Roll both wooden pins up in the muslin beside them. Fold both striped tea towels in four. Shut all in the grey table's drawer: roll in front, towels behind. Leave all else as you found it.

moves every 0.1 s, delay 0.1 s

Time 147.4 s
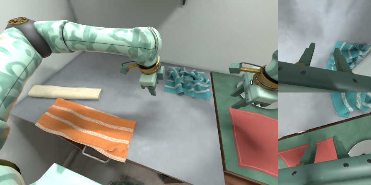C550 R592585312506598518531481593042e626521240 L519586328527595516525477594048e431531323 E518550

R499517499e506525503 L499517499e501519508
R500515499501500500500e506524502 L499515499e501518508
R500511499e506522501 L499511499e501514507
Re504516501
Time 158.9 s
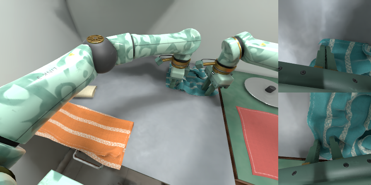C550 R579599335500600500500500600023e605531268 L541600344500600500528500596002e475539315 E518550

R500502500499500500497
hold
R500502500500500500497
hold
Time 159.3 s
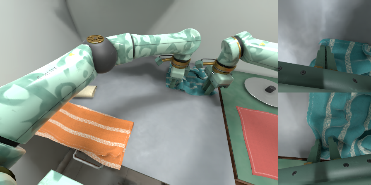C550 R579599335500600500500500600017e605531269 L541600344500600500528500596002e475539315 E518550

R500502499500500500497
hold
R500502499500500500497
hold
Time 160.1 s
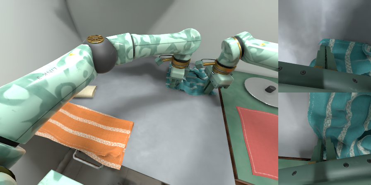C550 R579599335500600500500500600003e605531268 L541600344500600500528500596002e475539315 E518550

hold
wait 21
R500497498500501500497 L498495499501500500504
R499491497501502500500 L497489499
R498483495502503499500 L494479498502500499500
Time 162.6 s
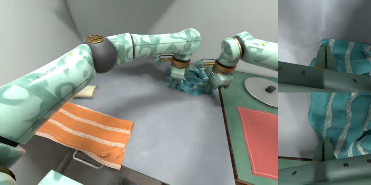C550 R579598335500600500500500600002e605531268 L541599343500600501528499596002e474538316 E518550

R497476493503503499504 L492472496502501499500
R496473492503504499500 L491468496503501499500
R495472492503505499500 L490468496503501499500
R495472490503505499500 L488468495503501499500e482475503
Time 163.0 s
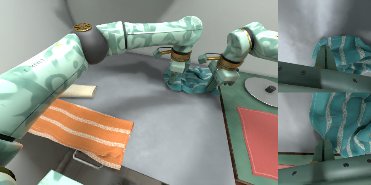C550 R578590333501600504505496600002e608526265 L538589342501600504529496596002e469532318 E518550

R494471489504505499500 L485467494504501499500e480475503
R493469487505506499500 L482466492504500499500e477475502
R491468485505507499500 L479466491505500499500
R490466483506507499500 L476465490505501499500
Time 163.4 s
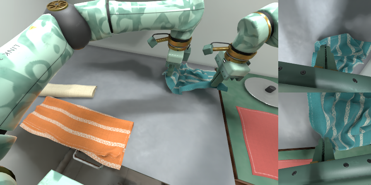C550 R575578328503599510513490599002e611519260 L533575340504599510530489595002e460522319 E518550

R489466481506507499500 L474464489506501499500
R489466480506507499500 L473464488506501499500
R489467480506506499500 L474465488506500499500
R489468479505505499500 L475467487505500498500
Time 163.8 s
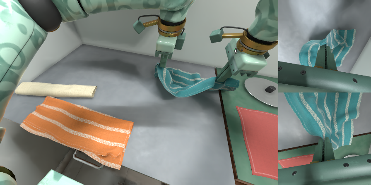C550 R571564321506598519522481596002e614512254 L523561336506598519531480593002e447512318 E518550

R489470479505503499500 L476469485505500498500
R489472478505502499500 L477471483505500499500
R489473476505502499500 L478472481505500499500
R488472473504502499500 L477472478505500499500
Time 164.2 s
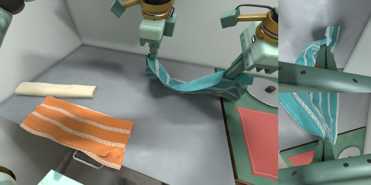C550 R567551312509596526527472592002e615506248 L513548330509596526530472591002e436503315 E518550

R487472471504501499500 L475471476504500499500
R486472470505501499500 L475471473504500499500
R487473470505501499500 L476472473504500499500
R487475471504501498500 L477474473505500499500
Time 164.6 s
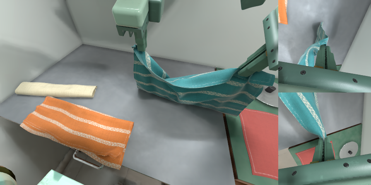C550 R562540301511594533528465589002e615499242 L503536321511594533529465589002e425495308 E518550

R488477473503500498500 L478477475504500499500
R489480476503500499500 L481480478503500500500
R491483479503501500500 L484483481502500500500
R494488485502501500500 L489487485502500500500e491495491
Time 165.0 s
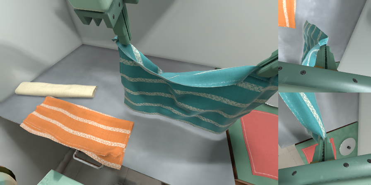C550 R557530290513591538528460587002e614493237 L494527311513591539529459587002e416488300 E518550

R496493490 L493492490e495499497
R498496495 L497496496501499500500e498500499
L499498499
L500499500500500500500
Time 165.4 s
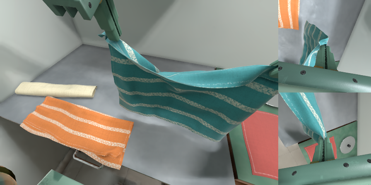C550 R555527285513591540529458586002e613491235 L490523306513590541529457586002e413487298 E518550

R500500500501500500500
hold
hold
hold
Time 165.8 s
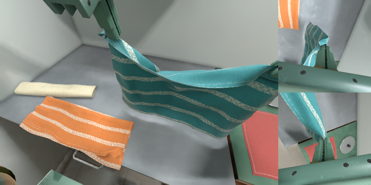C550 R555527285513591540529457586002e613491235 L490522306513591540529458586002e413487298 E518550

hold
hold
hold
hold
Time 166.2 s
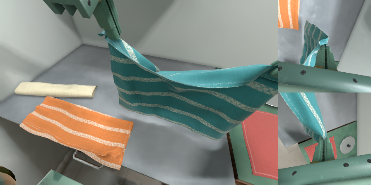C550 R555527285513591540529458586002e613491235 L490522306513591540529458586002e413487298 E518550

hold
hold
hold
hold
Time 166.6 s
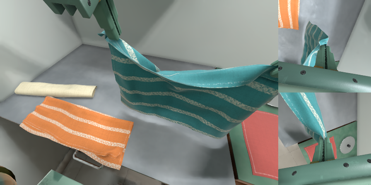C550 R555527285513591540529458586002e613491235 L490522306513591540529458586002e413487298 E518550

hold
hold
hold
hold
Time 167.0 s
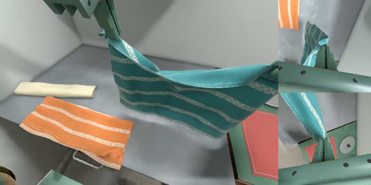C550 R555527285513591540529458586002e613491235 L490522306513591540529458586002e413487298 E518550

hold
hold
hold
hold
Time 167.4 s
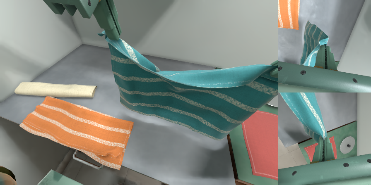C550 R555527285513591540529458586002e613491235 L490522306513591540529458586002e413487298 E518550

hold
hold
hold
hold
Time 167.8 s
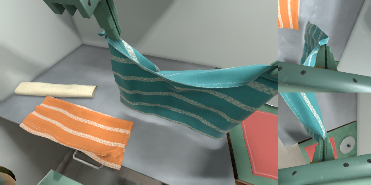C550 R555527285513591540529458586002e613491235 L490523306513591540529458586002e413487298 E518550

hold
hold
hold
R499500497 L497500497
R498500493499500500500 L495501494
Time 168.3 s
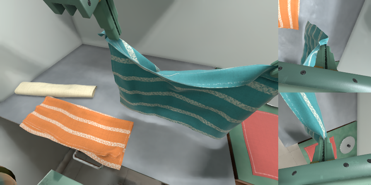C550 R555527285513591540529458586002e613491235 L490523306513591540529458586002e413487298 E518550

R497501488 L492501490499500500500
R496502485498500500500 L489502487498500501500
R495503482 L487503484498500501500e491503498
R495503481498500501500 L486504484498500501500e492505500
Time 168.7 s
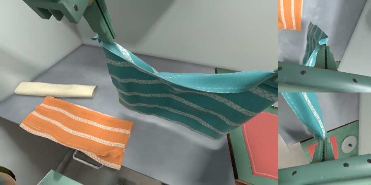C550 R554527281513591539529459587002e614491235 L487523303513591539529459586002e411487296 E518550

R495503481498500501500 L487504485e491504499
R496503483 L488503486498500501500
R497502487498500500500 L490502488498500501500e491497491
R498501491 L493501492e492495489
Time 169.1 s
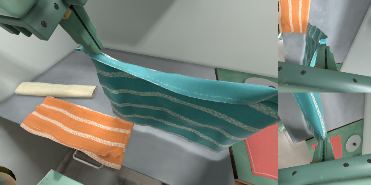C550 R552529274512592537529461587002e614491234 L482525297512592537529461587002e407489295 E518550

Le495496492
hold
hold
hold
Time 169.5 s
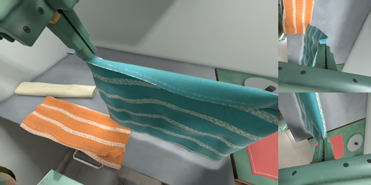C550 R551529271512593536529462588002e614491234 L480525295512592536529462588002e405487292 E518550

hold
R500500499 E493501
E471503
E442506
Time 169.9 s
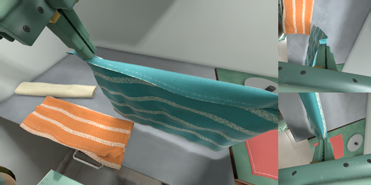C550 R551529272512593536529462588002e614491234 L480525295512592536529462588002e404487292 E518550

E422507
E423507
E446505
hold
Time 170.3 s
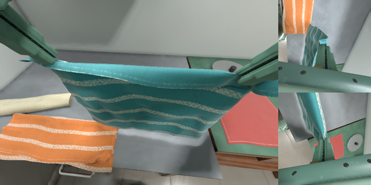C551 R539529284502593538505462593002e609490264 L464525288502592538505462592002e392487265 E503551

hold
hold
hold
hold
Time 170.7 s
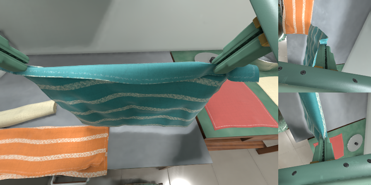C552 R533529287498593538495462593002e606490274 L459525284498592538496462592002e389487254 E497552

hold
hold
hold
hold
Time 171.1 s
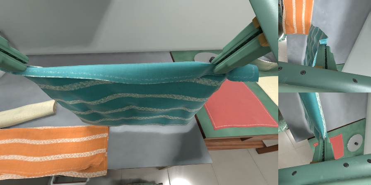C552 R533529287498593538495462593002e606490275 L459525284498592538496462592002e389487254 E497552

hold
hold
hold
hold
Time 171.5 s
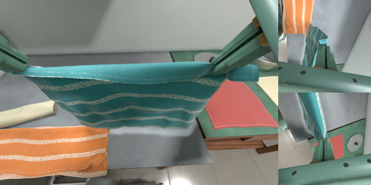C552 R533529287498593538495462593002e606490275 L459525284498592538496462592002e389487254 E497552

hold
hold
hold
hold
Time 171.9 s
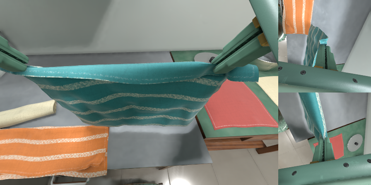C552 R533529287498593538495462593002e606490275 L459525284498592538496462592002e389487254 E497552

hold
hold
hold
hold
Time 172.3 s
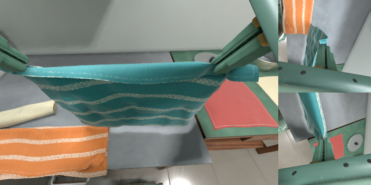C552 R533529287498593538495462593002e606490275 L459525284498592538496462592002e389487254 E497552

hold
hold
hold
hold
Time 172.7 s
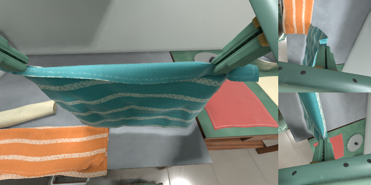C552 R533529287498593538495462593002e606490275 L459525284498592538496462592002e389487254 E497552

hold
B493500500
B479500500
B464500501
B452500501
